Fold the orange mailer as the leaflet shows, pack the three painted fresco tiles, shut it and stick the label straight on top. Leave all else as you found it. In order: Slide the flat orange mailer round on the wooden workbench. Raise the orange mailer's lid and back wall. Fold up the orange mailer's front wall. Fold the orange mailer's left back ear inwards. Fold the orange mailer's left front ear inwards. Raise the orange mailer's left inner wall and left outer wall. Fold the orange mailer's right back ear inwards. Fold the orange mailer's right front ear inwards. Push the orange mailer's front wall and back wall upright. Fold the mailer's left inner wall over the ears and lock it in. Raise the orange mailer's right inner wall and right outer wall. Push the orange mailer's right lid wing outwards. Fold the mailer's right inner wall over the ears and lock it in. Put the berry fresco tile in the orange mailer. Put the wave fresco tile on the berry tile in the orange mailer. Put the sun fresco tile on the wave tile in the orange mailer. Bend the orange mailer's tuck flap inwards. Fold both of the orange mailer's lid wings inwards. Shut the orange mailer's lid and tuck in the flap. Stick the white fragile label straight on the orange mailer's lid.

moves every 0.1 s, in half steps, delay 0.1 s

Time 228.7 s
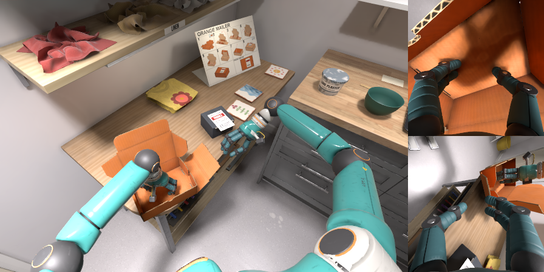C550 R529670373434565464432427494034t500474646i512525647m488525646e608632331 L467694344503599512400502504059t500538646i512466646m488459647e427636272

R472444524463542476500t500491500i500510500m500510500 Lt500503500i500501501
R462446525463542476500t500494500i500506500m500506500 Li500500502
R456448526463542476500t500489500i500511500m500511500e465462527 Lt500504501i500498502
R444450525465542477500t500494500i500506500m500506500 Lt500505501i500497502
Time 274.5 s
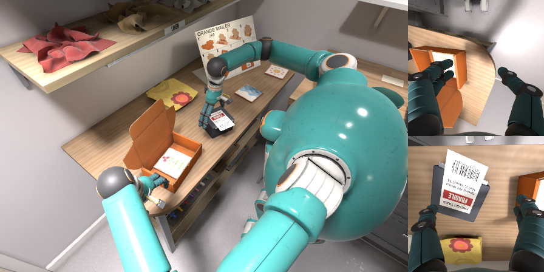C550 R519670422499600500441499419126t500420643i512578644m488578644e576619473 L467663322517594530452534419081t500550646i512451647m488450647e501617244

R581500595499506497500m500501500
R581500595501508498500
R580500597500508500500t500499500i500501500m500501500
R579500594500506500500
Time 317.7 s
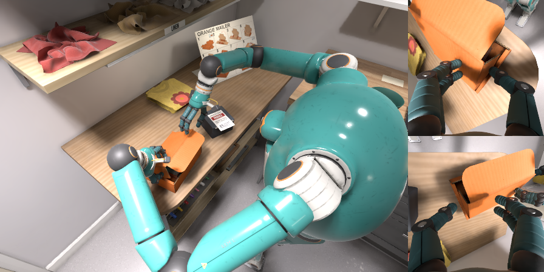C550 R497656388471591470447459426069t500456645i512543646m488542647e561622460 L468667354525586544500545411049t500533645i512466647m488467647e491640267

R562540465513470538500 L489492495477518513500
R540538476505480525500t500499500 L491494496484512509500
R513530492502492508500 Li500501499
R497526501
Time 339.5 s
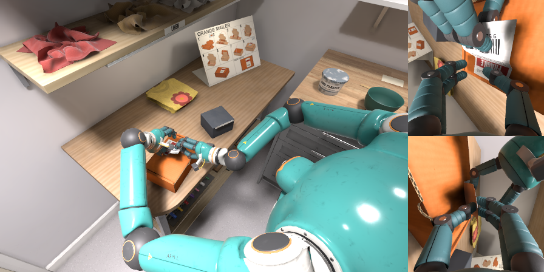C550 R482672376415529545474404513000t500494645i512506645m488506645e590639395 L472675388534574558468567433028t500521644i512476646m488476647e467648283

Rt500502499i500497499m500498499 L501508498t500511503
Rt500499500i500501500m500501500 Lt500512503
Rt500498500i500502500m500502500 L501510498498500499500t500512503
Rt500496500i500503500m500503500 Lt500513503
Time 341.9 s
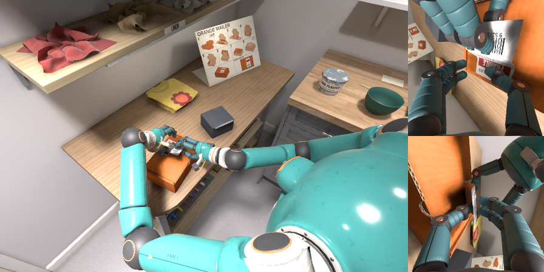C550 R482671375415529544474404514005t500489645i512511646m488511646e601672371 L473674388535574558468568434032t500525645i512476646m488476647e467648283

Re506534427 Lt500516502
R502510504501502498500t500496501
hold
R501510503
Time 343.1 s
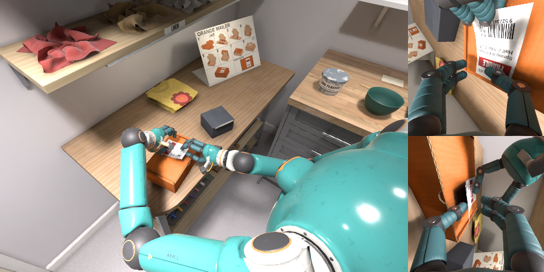C550 R489670372415530544473405513025t500475645i512517647m488517647e607681356 L473674388535574558468567434032t500525645i512476646m488476647e467649283

R544486542497476486500t500502500i500505500m500505500
R534484557497468483500t500501500i500505500m500505500
R529482565497464483500 Lt500514503
R529482565495466482500
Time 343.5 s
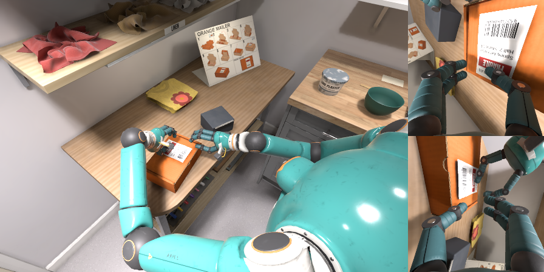C550 R498667381412539526462408508030t500475645i512523647m488523647e617676373 L473674388535574558468568434032t500525645i512476646m488476647e467648283

R529484565495466482500t500498500i500503500m500503500e545406609 L498500496
R529484565495464482500i500502500m500502500e542398598 L499480497
R530484563493466481500t500497500i500503500m500503500 L507480493483500511500t500511502
R529486561493466481500 L516494487463500526500t500503500
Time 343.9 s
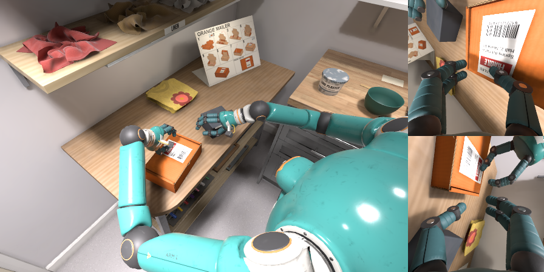C550 R504664394413550506450413499035t500473645i512526647m488526647e627657397 L473672388535574557468567433040t500533647i512476646m488476647e467647283

R520488542496476488500 L521504483453498534500t500492498
R511496517 L522512481449498536500t500489498
R503504499498496499500 L522514481449500536500
L521512483451500537500t500495499
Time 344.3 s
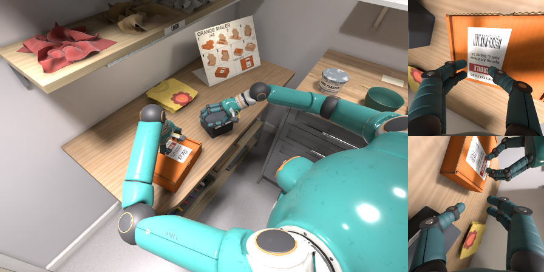C550 R509662402419557490443418492039t500471645i512528647m488527647e630644405 L477673383511596526455528415036t500529646i512476646m488476647e465637293

R498502499 L517514489465498527500
L507518497
L499522497496500502500
L498524499
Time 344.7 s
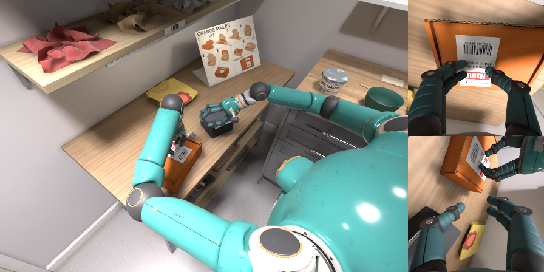C550 R508662402419557490443418492039t500471645i512528647m488528647e630644405 L479676381496600506454503412033t500526645i512476646m488476647e469632304

L502516501
L502510501
L502500501
L502488501
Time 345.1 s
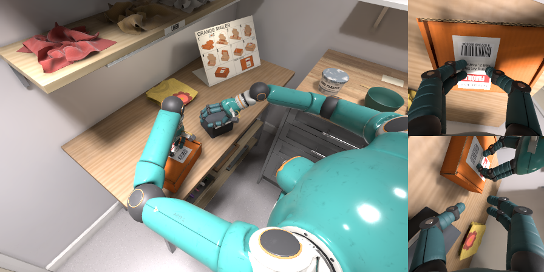C550 R508662402419557490443418492039t500471645i512528647m488528647e630644405 L479678380495600505453502412033t500526645i512476646m488476647e469633304

L512482496
L526486486501500498500
L536494478e493500488
L538498480e489490491
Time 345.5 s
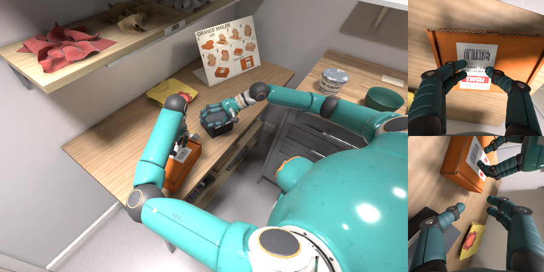C550 R508662402419557490443418492039t500471645i512528647m488528647e630644405 L483675379496600506453503412033t500526645i512476646m488476647e469633304

L528504487e493492493
L512514493e498502496
L501520498
L500524500
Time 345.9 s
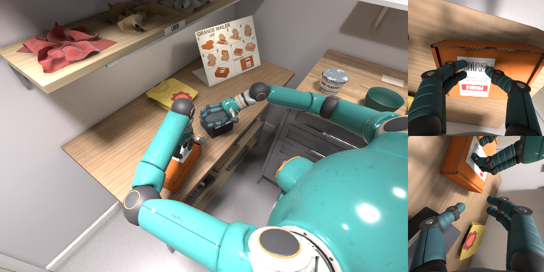C550 R508662402419557490443418492039t500471645i512528647m488528647e630644405 L487676376496600506453503412033t500526645i512476646m488476647e467632302

L502516501
L500508500
L500498500
Rt500498500i500502500m500502500 L500484500t500502501i500498500m500497500
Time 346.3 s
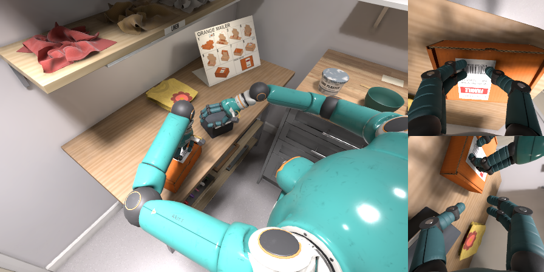C550 R508662402419557490443418492039t500471645i512528647m488528647e630644405 L487678376496600506453503412033t500525645i512476646m488476647e468633302

R503494507t500495500i500505500m500505500 L493464478508500498500t500507500i500494500m500494500
R507486514t500499500i500502500m500502500 L483448443519502496500t500502500i500498500m500498500
R511484517t500492500i500508500m500508500 L477444422524502492500t500508500i500491500m500492500
R511482519t500498500i500502500m500502500 L479446423523504491500t500502500i500498500m500498500
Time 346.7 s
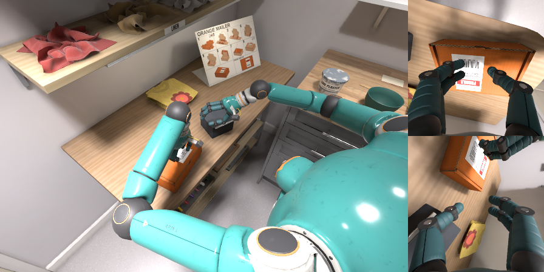C550 R509661404419557490443418492045t500468645i512531647m488531647e630644406 L486671371497599513453510412040t500530645i512472647m488472647e463632294

R511482519t500491500i500509500m500509500 L482450433520504492500t500509500i500491500m500490500
R510484521t500499500i500502500m500502500 L487452441516502494500t500502500i500498500m500498500
R513486521t500491500i500509500m500509500 L489454445513502492500t500509500i500491500m500491500
R511484519t500489500i500511500m500511500 L490456447513502492500t500513500i500487500m500487500
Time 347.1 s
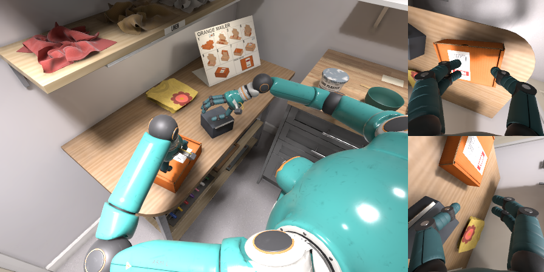C550 R511657408419557490443418492058t500462646i512537647m488537647e632641407 L482659356503596528452526416053t500536645i512466647m488465647e457628272

R507488514 L493470464509500494500
L497488486
hold
hold
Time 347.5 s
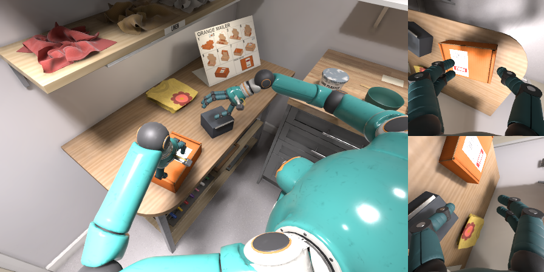C550 R513655411419557490443418492078t500452646i512547647m488547647e633639407 L480653348507594535453534418078t500548646i512453647m488453647e455625261

hold
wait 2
R499502497
hold
hold
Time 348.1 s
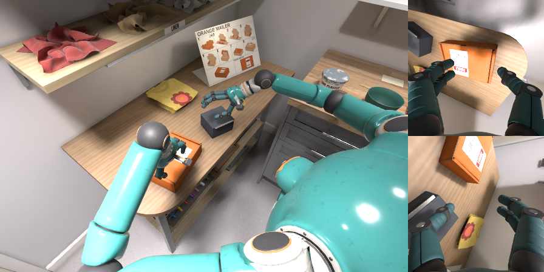C550 R513655411419557490443418492079t500451646i512548647m488548647e633639407 L480653348507594534453534418079t500549646i512453647m488453647e455625261

hold
hold
hold
hold
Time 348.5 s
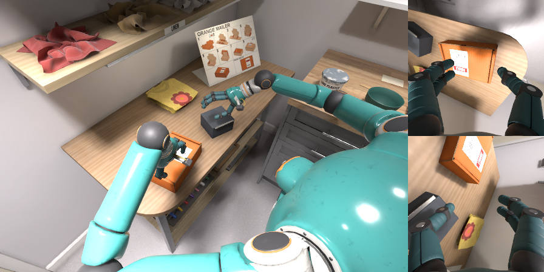C550 R513655411419557490443418492079t500451646i512548647m488548647e633639407 L480653348507594534453534418079t500549646i512453647m488453647e455625261

hold
hold
hold
hold
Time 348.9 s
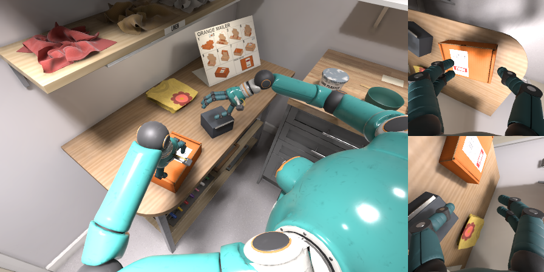C550 R513655411419557490443418492079t500451646i512548647m488548647e633639407 L480653348507594534453534418079t500549646i512453647m488453647e455625261

done
